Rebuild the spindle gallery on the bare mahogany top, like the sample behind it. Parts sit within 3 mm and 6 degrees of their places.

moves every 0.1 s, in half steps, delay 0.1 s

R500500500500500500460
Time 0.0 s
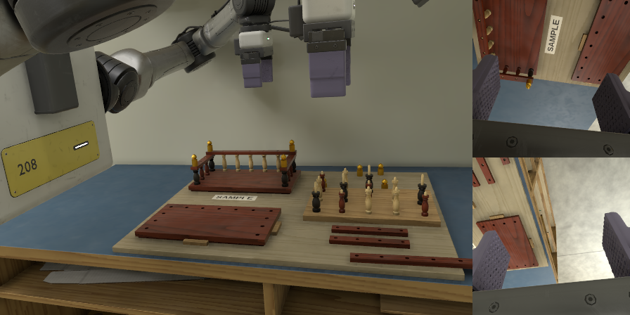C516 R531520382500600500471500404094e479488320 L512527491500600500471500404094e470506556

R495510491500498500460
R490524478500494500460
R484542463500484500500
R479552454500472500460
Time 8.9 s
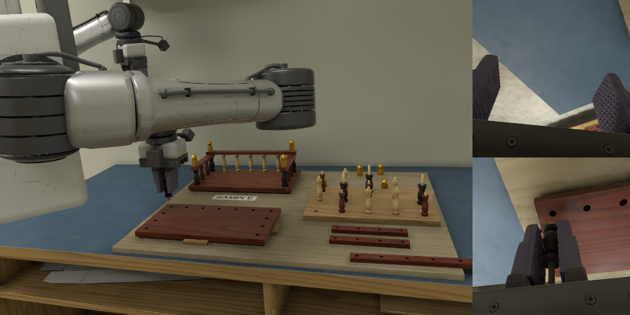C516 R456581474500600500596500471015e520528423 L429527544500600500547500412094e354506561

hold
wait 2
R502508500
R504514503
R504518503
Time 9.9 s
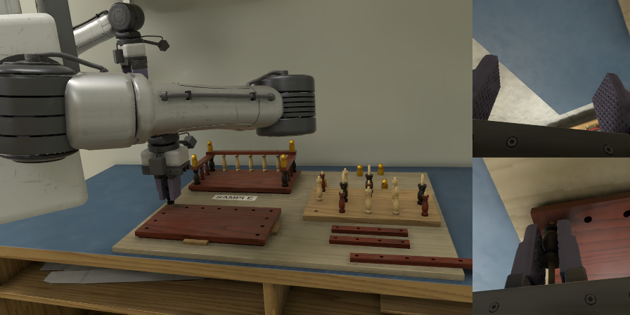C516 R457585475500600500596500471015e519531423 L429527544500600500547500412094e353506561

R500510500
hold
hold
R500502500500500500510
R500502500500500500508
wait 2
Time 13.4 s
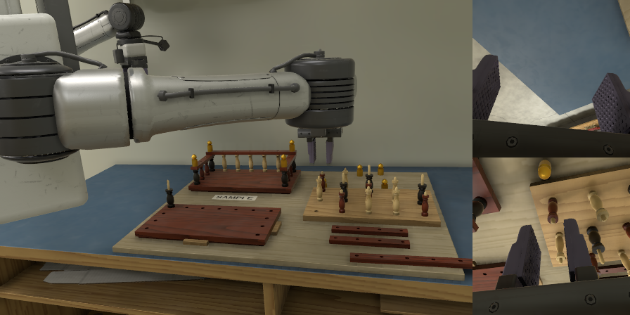C516 R545576484500600500596500471026e530525404 L429527544500600500547500412094e354506561

hold
R500498500
R500500500
R500508500
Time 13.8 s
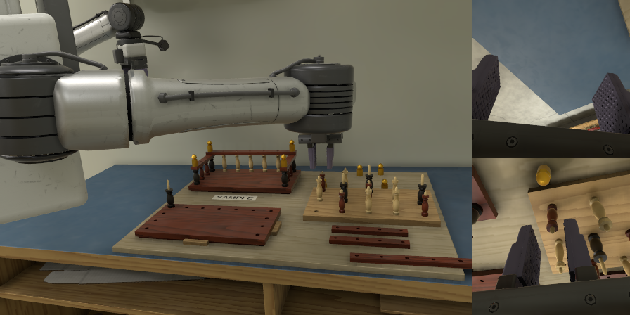C516 R545577484500600500596500471026e530525404 L429527544500600500547500412094e354506561

R500520498
R500534498e498512498
R500546498e498516502
R500544500
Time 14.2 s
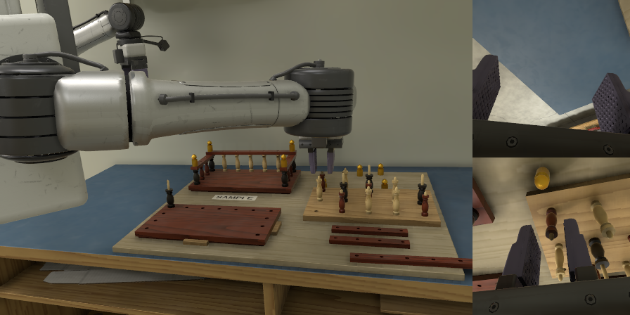C516 R545582484500600500596500471026e530527404 L429527544500600500547500412094e353506561

R500534500
R500518500
hold
hold
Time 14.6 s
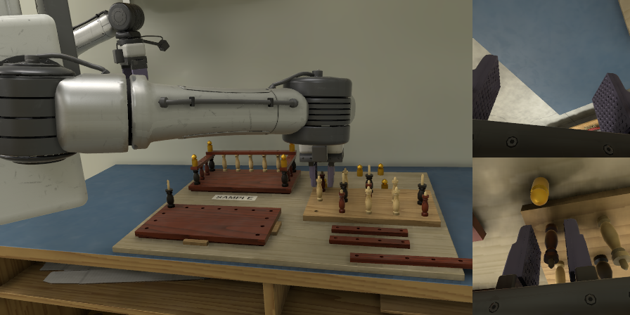C516 R545588484500600500596500471026e529530404 L429527544500600500547500412094e354506561

R500500500500500500473
hold
hold
hold
hold
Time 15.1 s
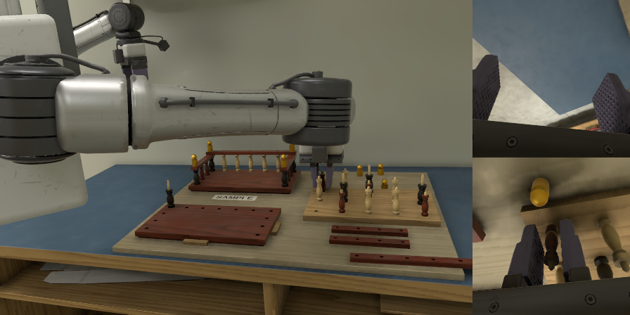C516 R545588484500600500596500471012e529530404 L429527544500600500547500412094e354506561

hold
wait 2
R500486500
R500472500
R498460500
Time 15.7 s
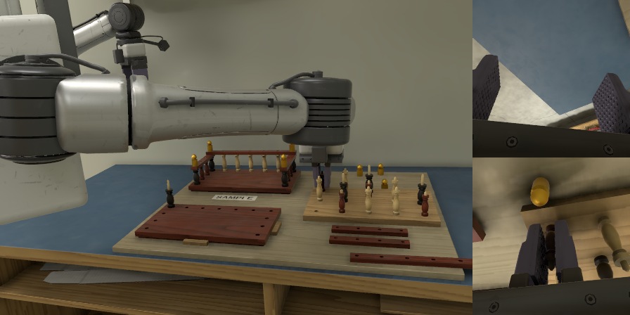C516 R545586484500600500596500471011e530529404 L429527544500600500547500412094e354506561

R490458496
R463462492
R431472486
R408482482e508488475
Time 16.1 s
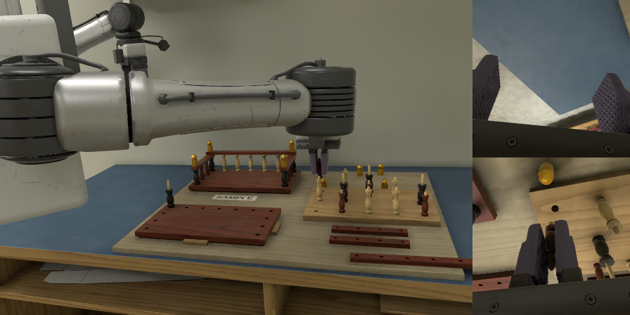C516 R540578483500600500596500471011e531525401 L430527544500600500547500412094e354506561

R400486479e507488481
R396490480e504494489
R396494478e503496494
R394492480e500496502
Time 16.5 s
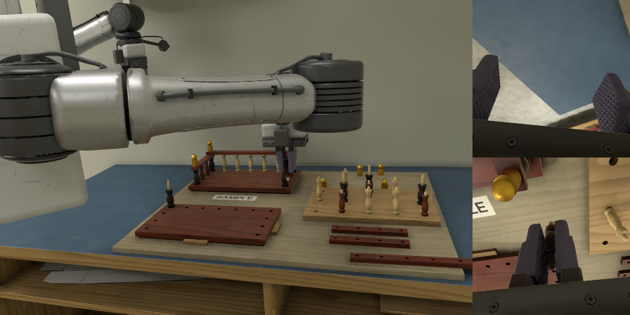C516 R519575478500600500596500471011e532523398 L429527544500600500547500412094e354506561

R394496480
R394494480
R394500480
R394498480
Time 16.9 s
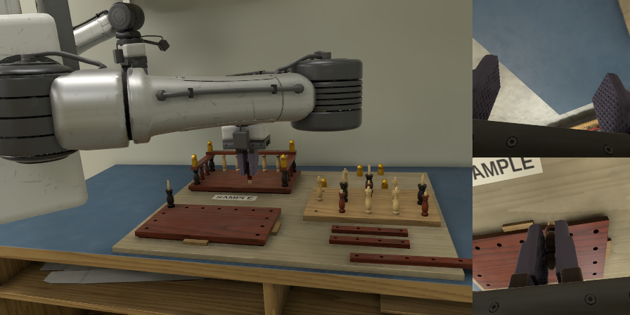C516 R497574474500600500596500471011e531524401 L429527544500600500547500412094e353506561

R394498480
R394500480e485500540
R394502480
R396504478
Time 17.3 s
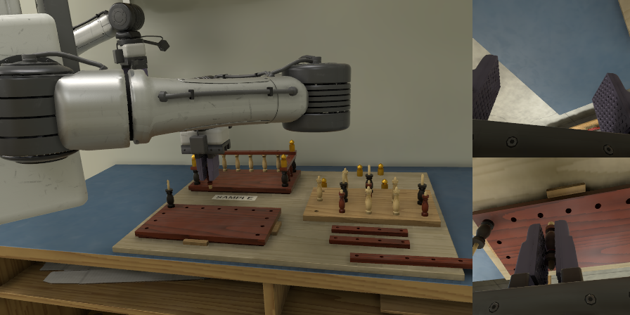C516 R475574470500600500596500471011e528525409 L429527544500600500547500412094e354506561

R400508479
R418516484
R441522490
R470530495
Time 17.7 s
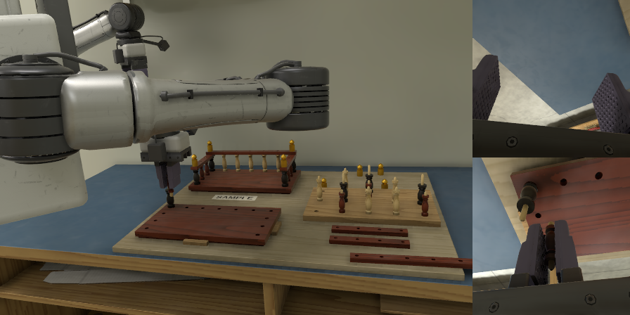C516 R456576466500600500596500471011e522528419 L429527544500600500547500412094e354506561

R492530499
R500522498
hold
hold
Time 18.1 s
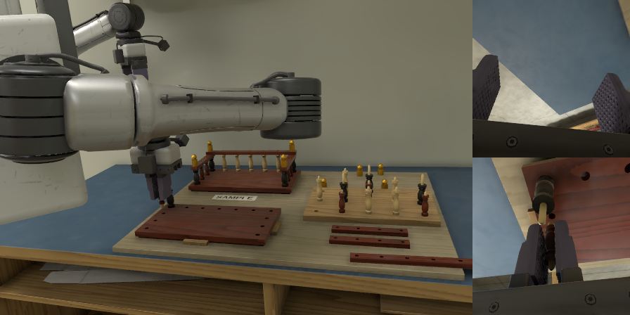C516 R454581465500600500596500471011e521531420 L429527544500600500547500412094e354506561

hold
R502506500
R502514500
R500518498
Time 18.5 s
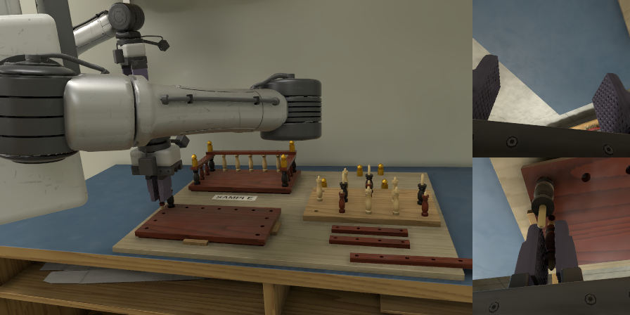C516 R454583465500600500596500471011e521532419 L429527544500600500547500412094e354506561

R500516498
R500514500
R500514500
R498514500
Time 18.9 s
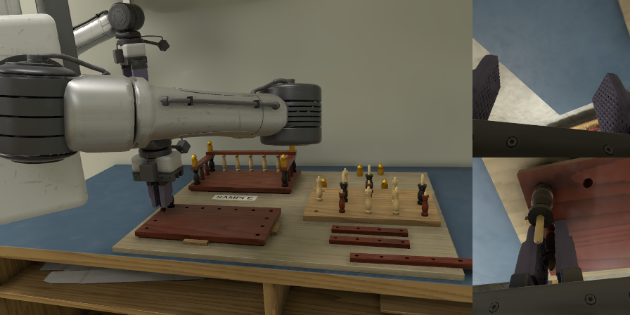C516 R454586465500600500596500471011e521534419 L429527544500600500547500412094e354506561

R500510500
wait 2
R500504500500500500510
R500504500500500500508
hold
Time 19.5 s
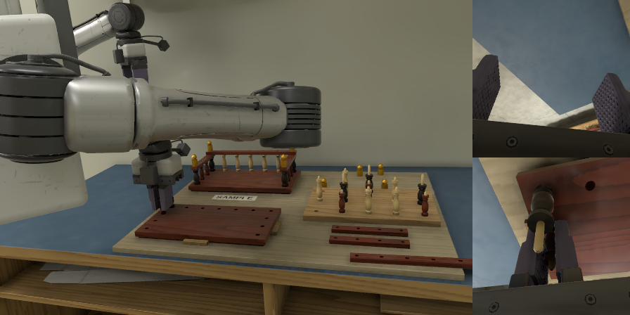C516 R454587465500600500596500471011e521534419 L429527544500600500547500412094e354506561

hold
hold
hold
R500488500
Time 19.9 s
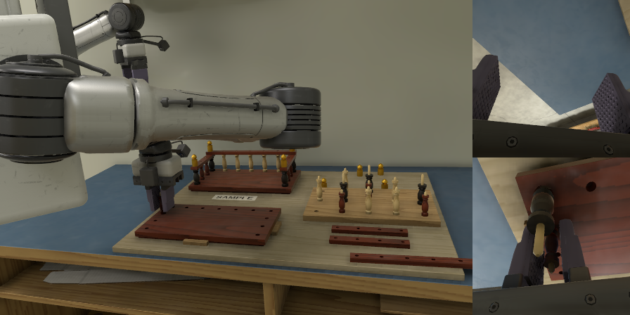C516 R454587465500600500596500471019e521535419 L429527544500600500547500412094e354506561

R500468500
R502442500
R504416501
R516408499500500500507
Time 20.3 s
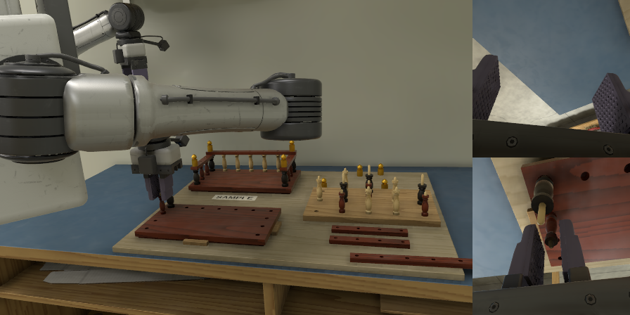C516 R454576465500600500596500471019e522528420 L429527544500600500547500412094e354506561

R536422494
R559450490
R584480486
R602500485
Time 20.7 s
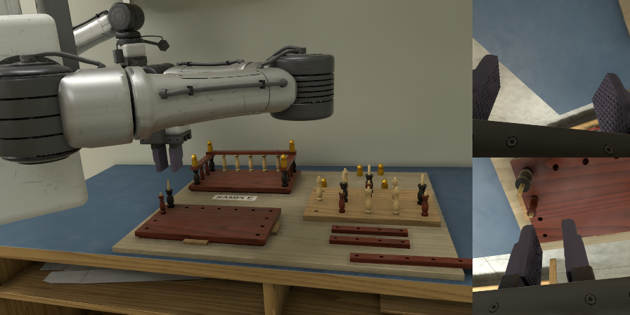C516 R465565464500600500596500471026e528521410 L429527544500600500547500412094e353506561

R608506484
R610508484
R610506484e521494422
R610506484e516494428
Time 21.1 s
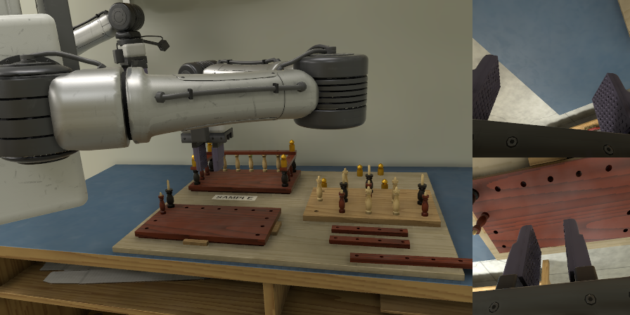C516 R488566460499600500596501471026e534521392 L429527544500600500547500412094e353507561

R610506484e514494429
R610508484e508502441
R608506484e507502446
R608506484e503502456
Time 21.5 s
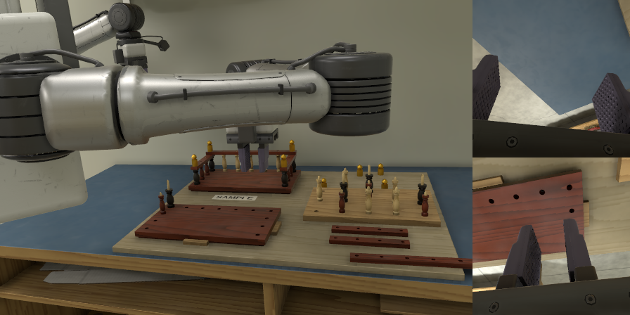C516 R511567457499600500596501471026e536521379 L429527544500600500547500412094e353506561

R608506484e503498460
R610504484e501494468
R610508484
R602510483
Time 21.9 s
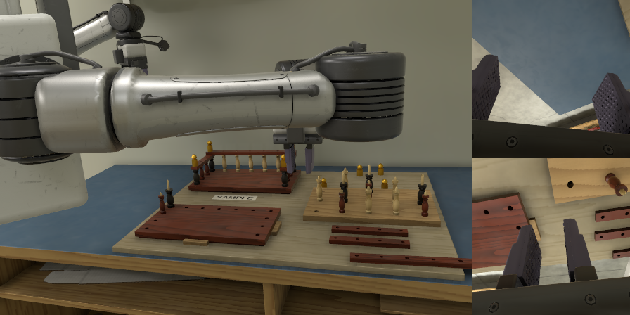C516 R534569454499600500596501471026e536521372 L429527544500600500547500412094e353506561

R589520487
R564532493
R533542497
R508536499
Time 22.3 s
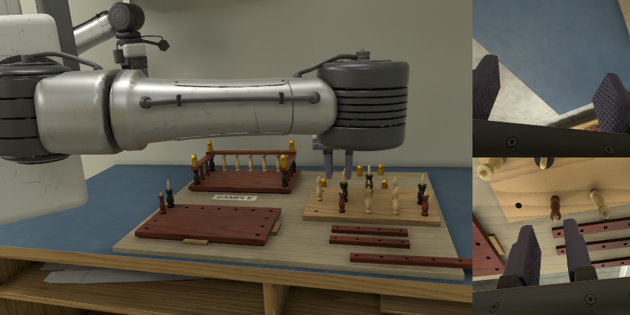C516 R549575451499600500596501471026e536524371 L430527544500600500547500412094e354506561

R500518500
hold
hold
hold
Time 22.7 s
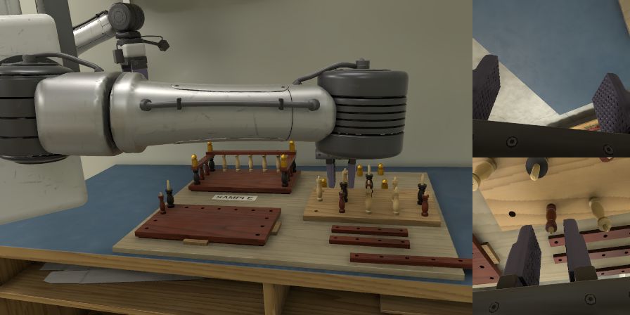C516 R549577451500600500596500471026e536525371 L429527544500600500547500412094e354506561

R500514500
R500528498
R500542498
R500546500
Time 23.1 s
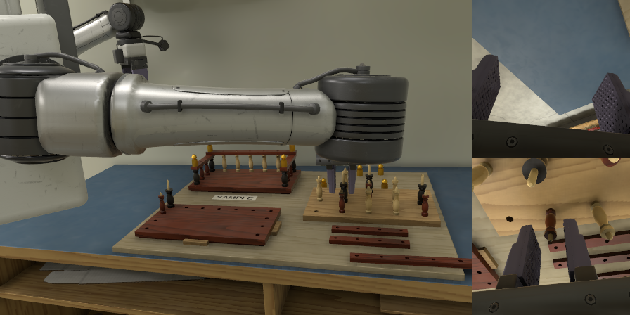C516 R549582451500600500596500471026e536528371 L429527544500600500547500412094e354506561

R500540500
R500526500
R500512500
hold
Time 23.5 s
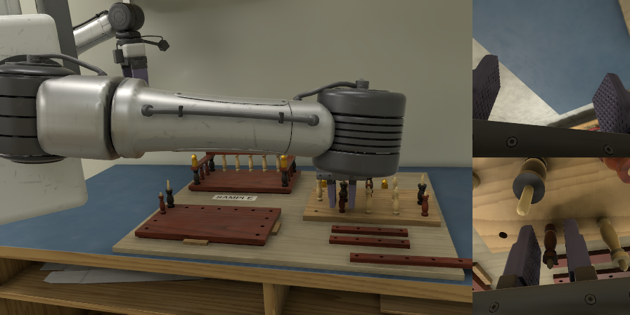C516 R549588451500600500596500471026e535531371 L429527544500600500547500412094e354506561

R502500500
R502500500500500500474
R500500500
hold
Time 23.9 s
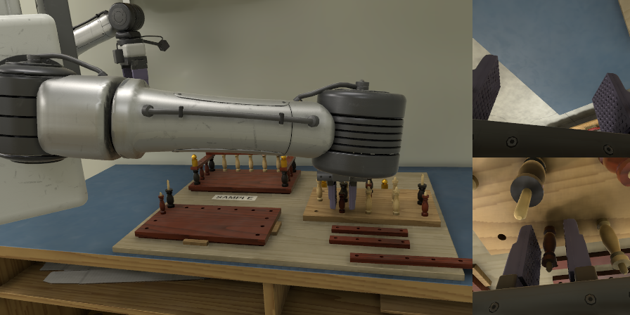C516 R549588451500600500596500471026e535531371 L429527544500600500547500412094e354506561

hold
hold
hold
hold
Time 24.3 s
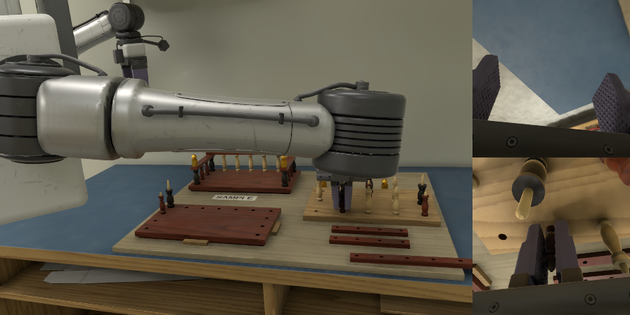C516 R549588451500600500596500471011e535531371 L429527544500600500547500412094e354506561

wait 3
R500484500
R500470500e503476496
R496458499
R486458500
R455464503
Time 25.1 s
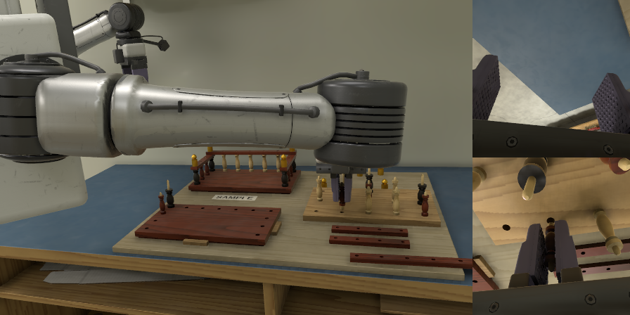C516 R548582451500600500596500471011e536527371 L430527544500600500547500412094e353506561

R424474505
R402482506
R393486506
R390490506
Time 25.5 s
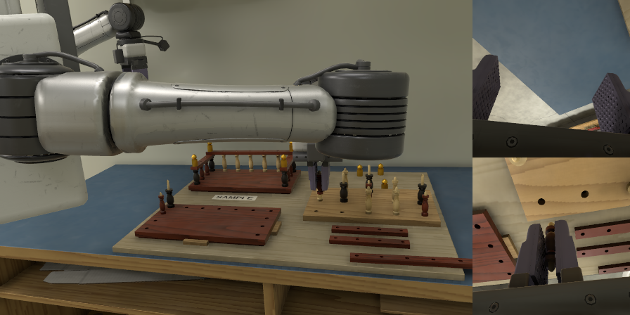C516 R532576452500600500596500471011e536526371 L429527544500600500547500412094e353506561

R387492507e499498528
R387494507e498498534
R389494508e497502544
R390496506e496504548
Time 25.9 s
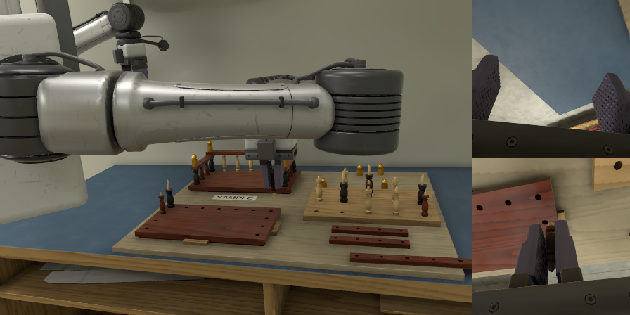C516 R509575453500600500596500471011e536526377 L429527544500600500547500412094e353506561

R390498506
R390496506
R389500508
R387500507
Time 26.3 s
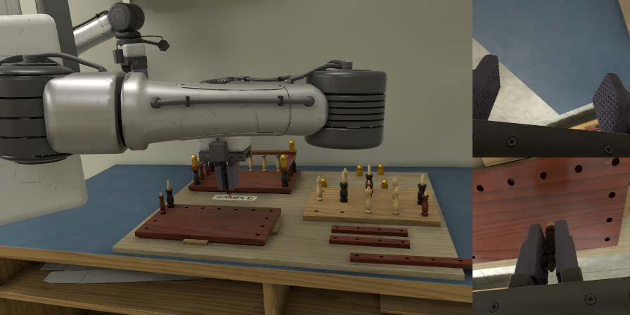C516 R486574454500600500596500471011e534527391 L429527544500600500547500412094e354506561

R388502505
R390504506
R393508506
R412516505
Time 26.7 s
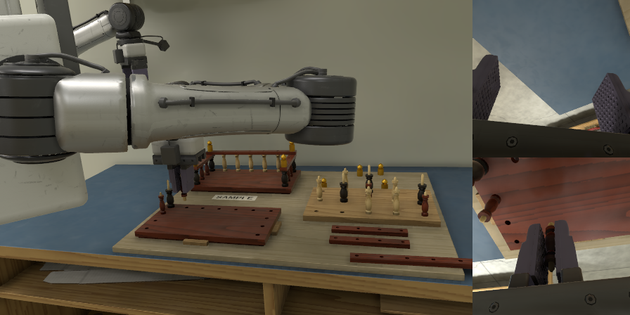C516 R463575456500600500596500471011e527530409 L429527544500600500547500412094e354506561

R435522503
R467528501
R490532500
R500522500
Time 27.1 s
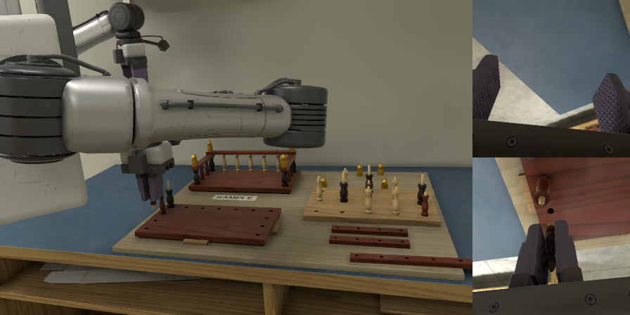C516 R451580456500600500596500471011e522535417 L429527544500600500547500412094e354506561

hold
hold
hold
R502506500
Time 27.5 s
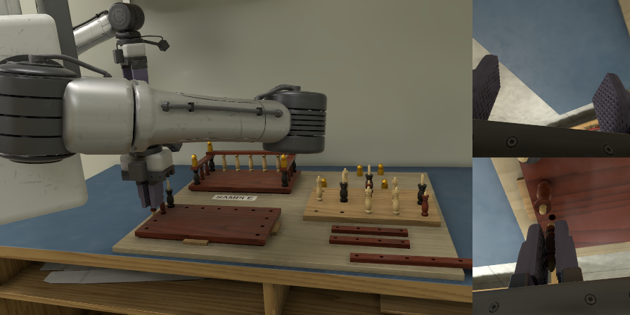C516 R451582456500600500596500471011e522536416 L429527544500600500547500412094e354506561

R502514500
R500518500
R500516500
R500516500
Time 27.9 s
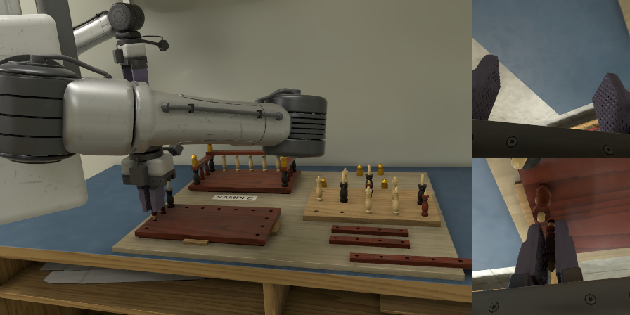C516 R451585456500600500596500471011e522538416 L429527544500600500547500412094e354506561

R500514498
R500512500
R500510500
hold
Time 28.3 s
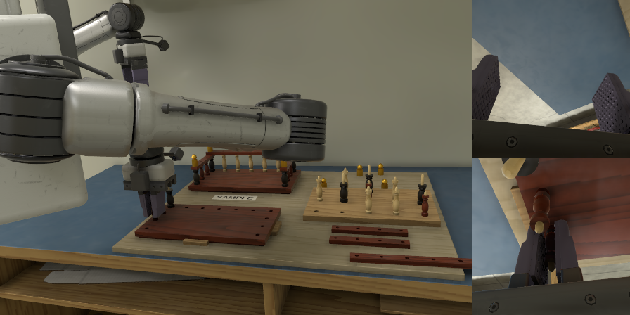C516 R451587456500600500596500471011e522539415 L429527544500600500547500412094e354506561

hold
R500502500500500500510
R500502500500500500508
hold
hold
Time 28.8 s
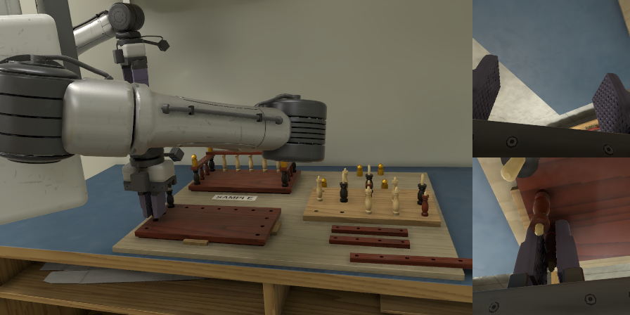C516 R451587456500600500596500471021e522540415 L429527544500600500547500412094e354506561

R500490500
R500472500
R500444500e505458509
R502416500
